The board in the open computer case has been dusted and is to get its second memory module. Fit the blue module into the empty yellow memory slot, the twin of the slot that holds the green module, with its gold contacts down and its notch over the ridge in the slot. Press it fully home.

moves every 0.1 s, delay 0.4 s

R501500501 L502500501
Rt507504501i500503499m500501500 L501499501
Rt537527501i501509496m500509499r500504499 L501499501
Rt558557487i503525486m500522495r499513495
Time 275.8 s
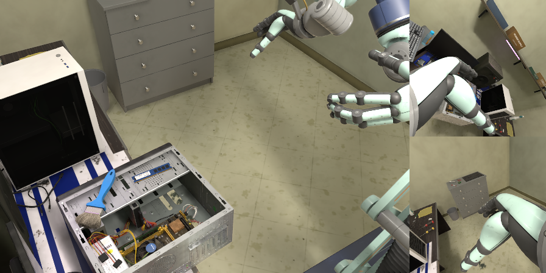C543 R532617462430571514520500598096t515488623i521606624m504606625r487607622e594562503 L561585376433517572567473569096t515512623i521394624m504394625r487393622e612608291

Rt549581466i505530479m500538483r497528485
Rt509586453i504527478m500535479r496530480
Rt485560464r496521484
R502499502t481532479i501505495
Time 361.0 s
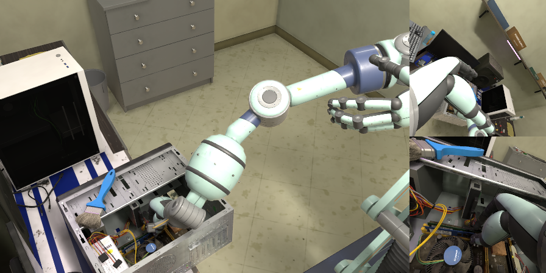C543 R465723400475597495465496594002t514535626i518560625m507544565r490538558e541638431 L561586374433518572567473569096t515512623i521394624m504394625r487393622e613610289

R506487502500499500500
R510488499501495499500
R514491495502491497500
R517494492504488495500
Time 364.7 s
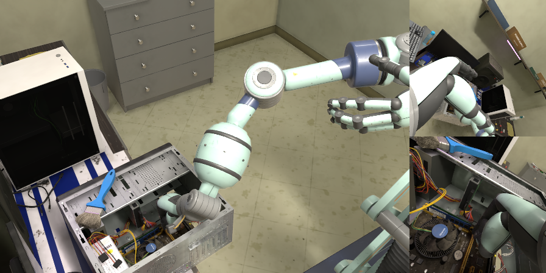C543 R472722402486599497443495582000t521544580i517548625m506544574r490540566e539633441 L561586374433518572567473569096t515512623i521394624m504394625r487393622e613610289

R502499501
R503495502
R503491502
R499490500
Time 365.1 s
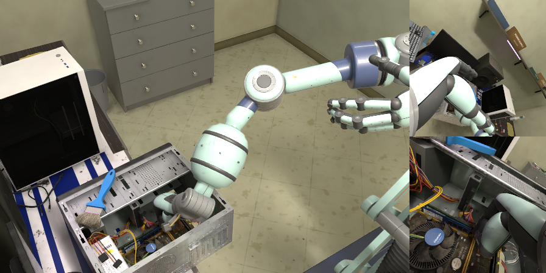C543 R470724404486599497443495582000t521544580i517548625m506544574r490540566e539634440 L561586374433518572567473569096t515512623i521394624m504394625r487393622e613610289

R496492496
R494494494
R494496495
hold
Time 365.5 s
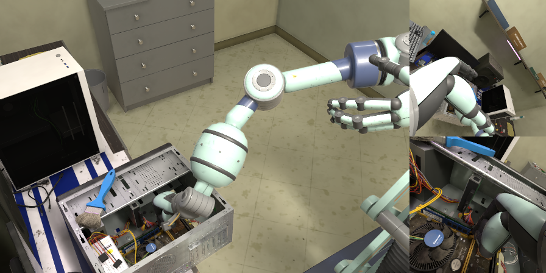C543 R470722404486599497443495582000t521544580i517548625m506544574r490540566e539633441 L561586374433518572567473569096t515512623i521394624m504394625r487393622e613610289

R501498500
hold
hold
R502499501
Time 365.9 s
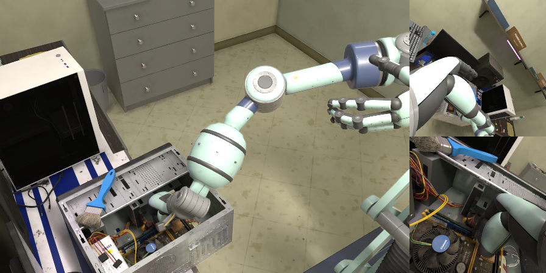C543 R467721401486599497443495582000t521544580i517548625m506544574r490540566e539634438 L561586374433518572567473569096t515512623i521394624m504394625r487393622e613610289

R501500501
R501501501
R502501501
R502500501
R501499501500500501500
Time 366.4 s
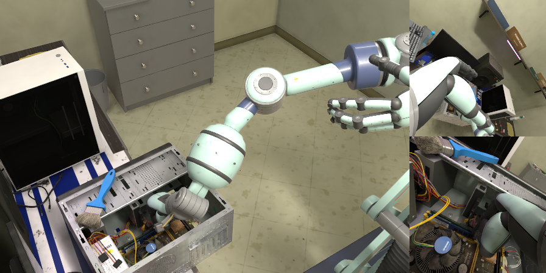C543 R466721401486599497443495582000t521544580i517548625m506544574r490540566e539634437 L561586374433518572567473569096t515512623i521394624m504394625r487393622e613610289

R501499501
R501499500
hold
R502498500
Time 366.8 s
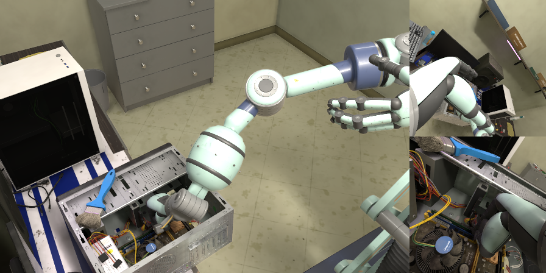C543 R466722401486599497443495582000t521544580i517548625m506544574r490540566e539635436 L561586374433518572567473569096t515512623i521394624m504394625r487393622e613610289

hold
hold
hold
R503500502
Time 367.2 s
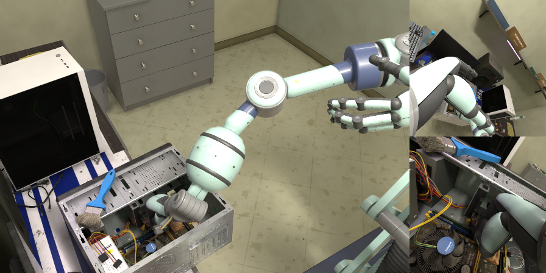C543 R466722401485599497443494582000t521544580i517548625m506544574r490540566e539635436 L561586374433518572567473569096t515512623i521394624m504394625r487393622e613610289

R504502502499500500500
R504503502
R503502502
R502502502
R502502502
R503503501
R503504501
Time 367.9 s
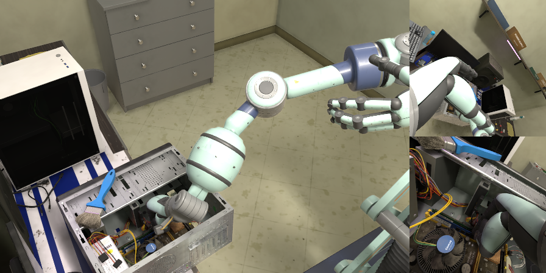C543 R466724401486599496443495582000t521544580i517548625m506544574r490540566e540636436 L561586374433518572567473569096t515512623i521394624m504394625r487393622e613610289

R503505501
R504506501
hold
R504506501500500499500i499503501
